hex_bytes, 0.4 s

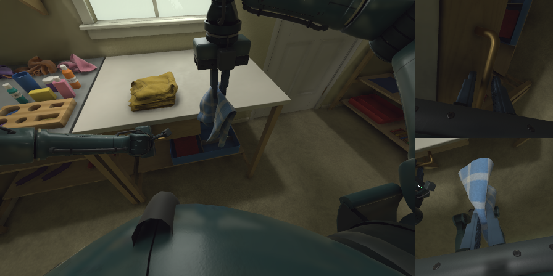R 29 228 359, 0 100 0, 97 0 24, 12. L -237 510 438, -15 71 69, 16 70 -69, 26. Base. Head -14 49. Camera 1227, 0 75 66, 100 0 0

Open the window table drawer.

800800800800800800F10800800800800800800FFF800800800800800
